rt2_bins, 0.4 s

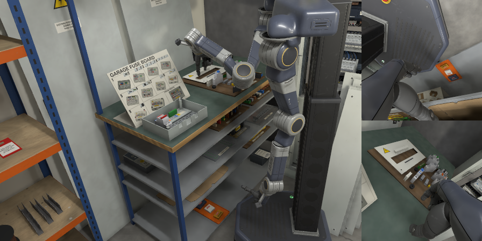R 426 -247 1045, 6 -2 -100, -31 -95 0, 39, tips 15 10 125, 15 83 126, 6 44 74, -10 40 66, -21 39 60. L 170 92 513, 72 -58 -38, 49 6 87, 96, tips 15 12 123, 21 -106 124, 4 -106 125, -13 -107 122, -28 -104 102. Base. Camera 162 1231 1616, 23 -84 -50, -97 -21 -10

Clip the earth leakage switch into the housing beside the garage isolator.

0 101 92 126 127 127 72 152 128 128 128 128 128 128 128 128 128 128 128 128 128 128 128 128 128 128 128 128 128 0 128 128 128 128 128 128 128 128 128 128 128 128 128 128 128 128 128 128
